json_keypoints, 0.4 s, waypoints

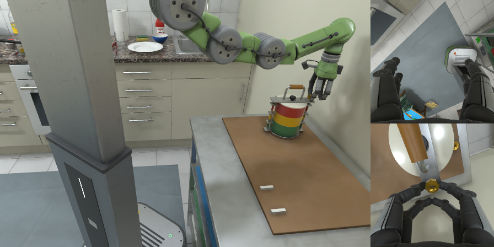R 572 -549 188, 0 0 -100, 93 36 0, 21, tips 18 -18 147, 18 19 146, -18 6 142, -18 -7 143. L 325 477 196, 0 0 -100, 0 -100 0, 126, tips 18 74 147, 18 -74 147, -18 -74 147, -18 74 147. Base. Camera -459 -579 629, 70 44 -56, 55 -83 3
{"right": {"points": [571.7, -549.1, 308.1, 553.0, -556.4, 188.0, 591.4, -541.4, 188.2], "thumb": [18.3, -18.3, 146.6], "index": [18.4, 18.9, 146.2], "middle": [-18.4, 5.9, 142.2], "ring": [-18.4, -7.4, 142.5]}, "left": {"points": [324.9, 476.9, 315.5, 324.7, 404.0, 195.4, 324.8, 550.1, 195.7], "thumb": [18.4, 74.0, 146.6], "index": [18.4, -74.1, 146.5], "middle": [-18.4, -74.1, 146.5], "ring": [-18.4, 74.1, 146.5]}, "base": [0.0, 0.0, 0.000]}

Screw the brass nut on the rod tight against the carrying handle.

{"right": {"points": [557.6, -548.9, 307.9, 546.0, -542.4, 187.9, 569.9, -554.3, 187.9], "thumb": [18.4, -7.8, 142.8], "index": [18.4, 5.1, 141.4], "middle": [-18.4, 3.9, 141.4], "ring": [-18.4, -5.2, 141.6]}, "left": {"points": [324.6, 477.1, 315.6, 324.5, 404.2, 195.5, 324.6, 550.3, 195.7]}, "base": [0.3, 0.1, 0.001]}
